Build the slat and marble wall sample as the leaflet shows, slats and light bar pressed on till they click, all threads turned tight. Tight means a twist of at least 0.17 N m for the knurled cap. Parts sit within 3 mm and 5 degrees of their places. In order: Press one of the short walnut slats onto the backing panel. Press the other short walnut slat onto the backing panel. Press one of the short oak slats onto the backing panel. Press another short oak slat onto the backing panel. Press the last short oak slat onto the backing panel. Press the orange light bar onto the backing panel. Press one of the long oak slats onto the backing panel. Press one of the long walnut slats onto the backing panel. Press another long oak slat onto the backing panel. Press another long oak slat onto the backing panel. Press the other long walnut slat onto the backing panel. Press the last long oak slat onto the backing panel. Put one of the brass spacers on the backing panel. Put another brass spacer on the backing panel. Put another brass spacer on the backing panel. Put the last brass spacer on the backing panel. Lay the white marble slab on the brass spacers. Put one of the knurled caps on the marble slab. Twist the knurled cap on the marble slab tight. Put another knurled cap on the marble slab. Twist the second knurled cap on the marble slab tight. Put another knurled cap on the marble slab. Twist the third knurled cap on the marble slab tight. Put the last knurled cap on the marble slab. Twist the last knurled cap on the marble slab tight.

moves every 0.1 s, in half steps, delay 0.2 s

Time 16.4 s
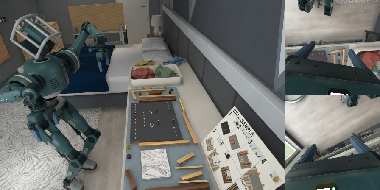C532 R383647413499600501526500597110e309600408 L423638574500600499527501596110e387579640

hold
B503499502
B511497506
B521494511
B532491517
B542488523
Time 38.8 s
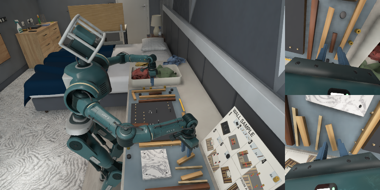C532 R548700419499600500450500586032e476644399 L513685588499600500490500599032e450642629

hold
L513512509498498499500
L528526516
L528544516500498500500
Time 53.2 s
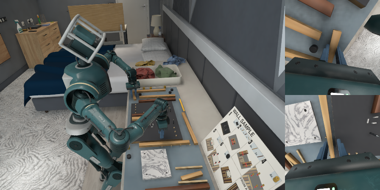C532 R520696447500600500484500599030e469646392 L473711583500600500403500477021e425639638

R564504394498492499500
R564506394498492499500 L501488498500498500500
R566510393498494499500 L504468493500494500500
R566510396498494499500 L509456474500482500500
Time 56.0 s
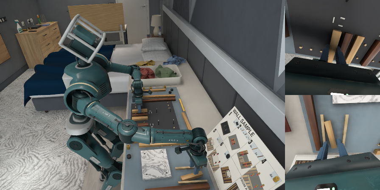C532 R553699393500600500474500596030e478641401 L486703520500600500503500400021e477657595

L500512500
L500516500
L500518500
L500520500
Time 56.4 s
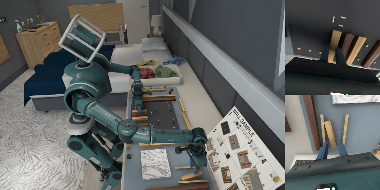C532 R553699393500600500474500596030e478641401 L486706520500600500503500400021e477658595

L500524500500500503500
hold
L500516500
L500508500
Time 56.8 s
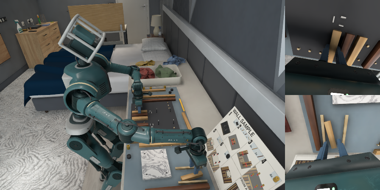C532 R553699393500600500474500596030e478641401 L486706520500600500503500400021e476659595

L500502500
L500496500
L500494500
hold
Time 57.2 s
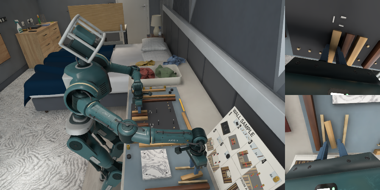C532 R553699393500600500474500596030e478641401 L486706520500600500503500400021e476659595

R498500499
hold
hold
L500494500500500500510
L500494500500500500506
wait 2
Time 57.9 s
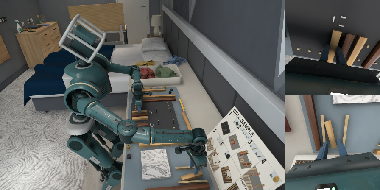C532 R553699393500600500474500596030e478641401 L486706520500600500503500400026e476658595

R504510501 L500488500
R510526501 L502466501
R511540502 L500446518
R506542502 L497440550
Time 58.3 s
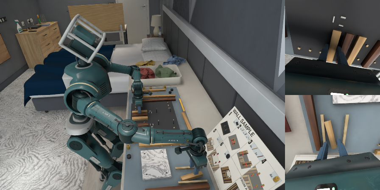C532 R553700393500600500474500596030e479641401 L486704520500600500503500400027e477658595

R502534501 L496444581e474442576
R500526500 L496458600e455440596
R500518500 L495470607
L494480608
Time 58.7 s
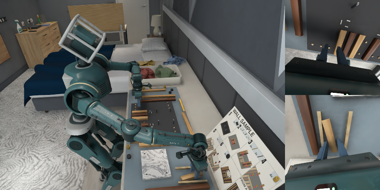C532 R555708393500600500474500596030e481644406 L486692530500600500503500400027e475650604

R500500500501500498470 L496488597
L496496578
R500500500500500500500 L498500551
L499500523
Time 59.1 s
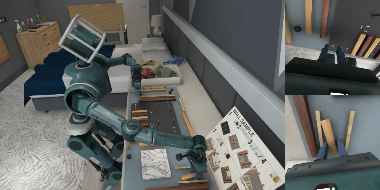C532 R555710393500600500473500596030e481645407 L485687552500600499503499400027e459642623

hold
hold
hold
hold
R500488500
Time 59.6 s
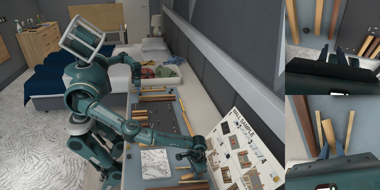C532 R555710393501600500473500596021e481645406 L485687559500600500503500400027e453641627

R497464503
R489450519500502500500e477480462
R471458546500504500500e462486446
R458470564500504500500
R448476579502504501500
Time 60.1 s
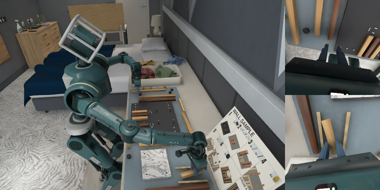C532 R554704395501600500474500597021e479643402 L485687559500600500503500400027e453641627

R439480595502506501500
R433484606502508501500
R431486607502508501500
R431490607502506501500e491502492
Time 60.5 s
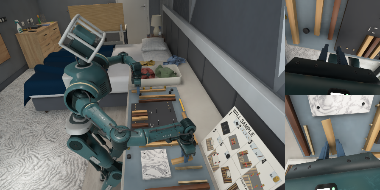C532 R543699411501600499477501597021e470643392 L485687559500600500503500400027e453641627

R430492609502506501500
R432494610502508501500
R433496609503508503500
R433498609502508501500
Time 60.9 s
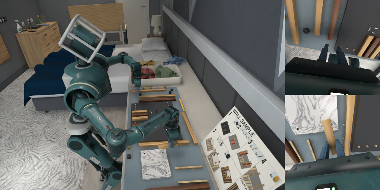C532 R528696434501600499482501598021e467644390 L485687559500600500503500400027e453641627

R433498609502506501500e529512533
R432500610502506501500e536512541
R431502607502508501500
R433506606502508501500
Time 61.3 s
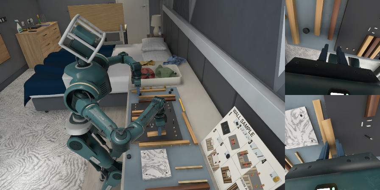C532 R513696457500600499488501599021e471647395 L485687559500600500503500400027e453641627

R433510606502506501500
R439514598500506500500
R447518583500506500500
R462522560
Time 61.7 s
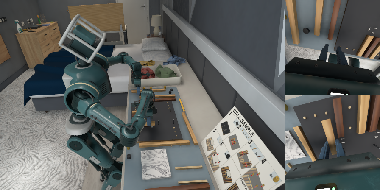C532 R499697479500600500493500600021e480652407 L485687559500600500503500400027e453641627

R477528536
R490522515
hold
R500502500
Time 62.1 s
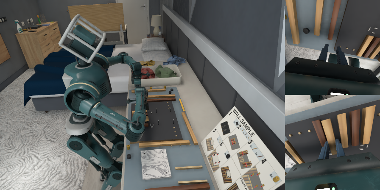C532 R490702492500600499495501600021e484657419 L485687559500600500503500400027e453641627

hold
hold
R500502500500502500500
R498506499
R497510500
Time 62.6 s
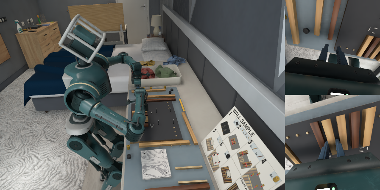C532 R490703493500600500496500600021e483658419 L485687559500600500503500400027e453641627

R500510500
R500512500
R500516500
R500520500
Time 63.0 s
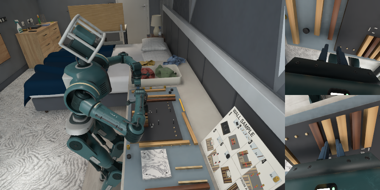C532 R490705493500600500496500600021e483659419 L485687559500600500503500400027e453641627

R500522500
R500524500
hold
R500516500
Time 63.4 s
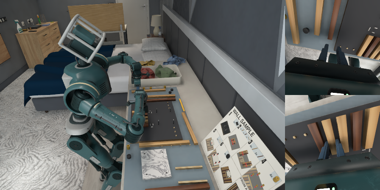C532 R490707493501600500496500600021e482659419 L484687559500600500503500400027e453641627

R498506499
R498500499
R500496500
R500494500
hold
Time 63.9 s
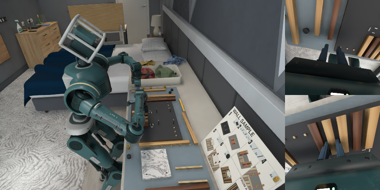C532 R490707493501600500496500600021e482659419 L485688559500600500503500400027e453641627

hold
R500494500499500502510
R500494500499500502506
hold
hold
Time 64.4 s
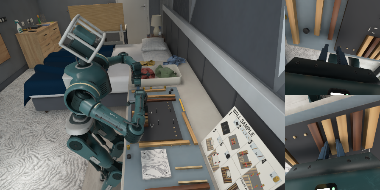C532 R490706493501600499496501600026e483659419 L485687559500600500503500400027e453641627

R500494500e504490495
R500470500
R500444500
R500430500e517460502
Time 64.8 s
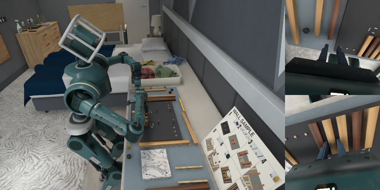C532 R490705493500600499496501600027e483658419 L485687559500600500503500400027e453641627

R500434500e520444499
R498460499e513460498
hold
hold
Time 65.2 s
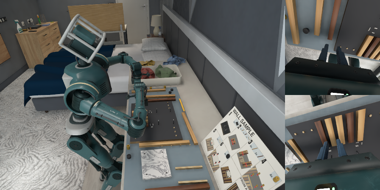C532 R490692493500600499496501600027e487650419 L485687559500600500503500400027e453641627

hold
B500501500
B503505500
B508512500
B513519501
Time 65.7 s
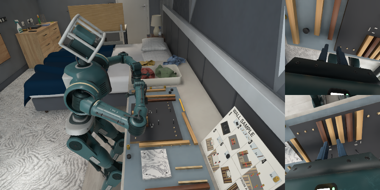C532 R489691493500600499496501600027e487648419 L485687559500600500503500400027e453641627

B517525501
B520530501
B522533501
B522534501
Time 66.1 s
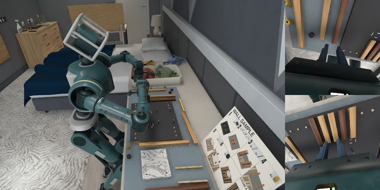C532 R494691500500600499496501600027e492648427 L489687566500600500503500400027e458641635

B522532500
R500500500 B520530500
B517526501
B513520501
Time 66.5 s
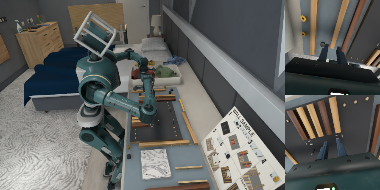C532 R503691515500600499496501600027e501648442 L498687581500600500503500400027e466641649

B509512500
B504505500
hold
hold
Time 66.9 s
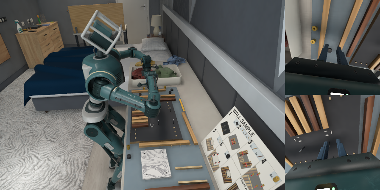C532 R509691525500600499496501600027e507648451 L503688591500600500503500400027e472641659

hold
hold
R517494504500486500497
R538488509500470500500
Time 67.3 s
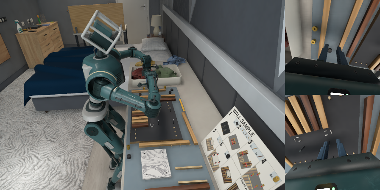C532 R509691525500600499496501600027e507648451 L503687591500600500503500400027e472641659

R559484514500454500500
R574484516500444500500
R581486517500438500500
R581492517500436500500
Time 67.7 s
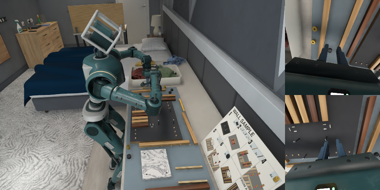C532 R516689527500600499476501597024e508646453 L503687591500600500503500400027e472641659

R582498518501434498500
R582502518500434497500
R582506518500434497500
R582508518501436498500
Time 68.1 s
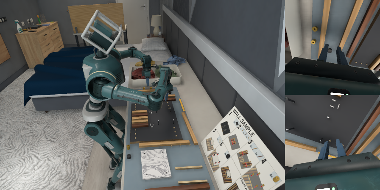C532 R533687531499600499435500576024e511642460 L504687591500600500503500400027e472641659

R582510518500436500500
R581514517498436499500
R575518517500440497500
R565524514500446497500
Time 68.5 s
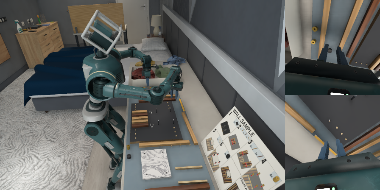C532 R551688534499600499407500537024e513639470 L504687591500600500503500400027e472641659

R547528509500462497500
R529530506500478497500
R513522503
hold
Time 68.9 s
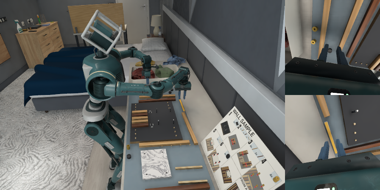C532 R565692537500600499400500500024e514638482 L504687591500600500503500400027e472641659

R500502500500500500500
hold
hold
R498512514 L518506510500500500505
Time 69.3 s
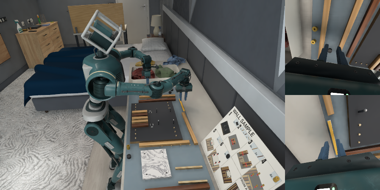C532 R567695538501600499400501496024e514639484 L504687591500600500503500400027e472641659

R498526527 L537514519
R498542527500498500500 L559522527
R500552518 L572526533
R501552508 L579528537
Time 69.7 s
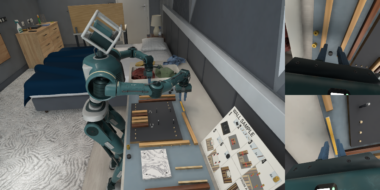C532 R566699541500600499400500496024e513640488 L509689593500600500503500400032e472641659

R500540503 L578528535
R500530500 L568522532
R500522500 L550516525
R498512499 L528508514
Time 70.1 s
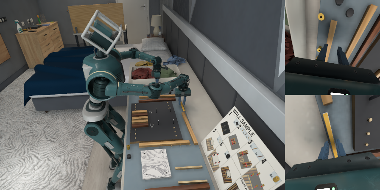C532 R566708543501600499400500495024e512645492 L525695601499600500504500400032e474643657

R500504500500500500476
hold
hold
L500500500
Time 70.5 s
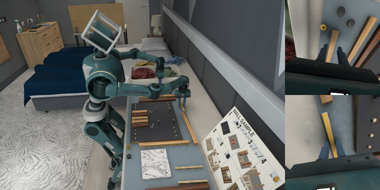C532 R566711543501600499400501495018e511647493 L530697603500600499503499400032e476644656

R498496499
R494476495e507482477
R487454491
R464444477
